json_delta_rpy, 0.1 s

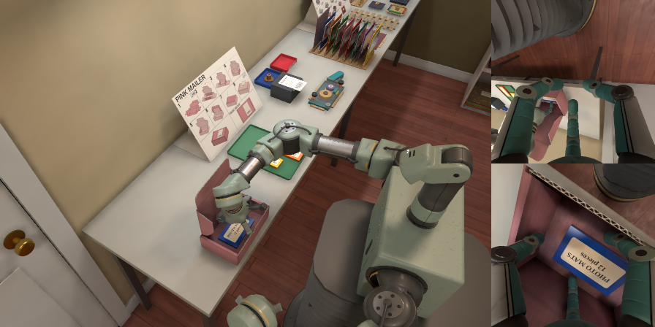R 497 -64 27, -4 -29 -96, 14 95 -29, 101, tips 0 -57 147, 52 30 147, -51 29 147. L 317 265 175, 6 -37 -93, -16 91 -38, 35, tips 0 26 147, 23 -13 147, -22 -13 146. Base. Camera 228 570 1105, 24 -62 -75, -93 -36 0

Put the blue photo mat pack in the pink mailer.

{"right": {"position": {"x": 0.2, "y": 0.2, "z": 8.9}, "grip": 0.73}}
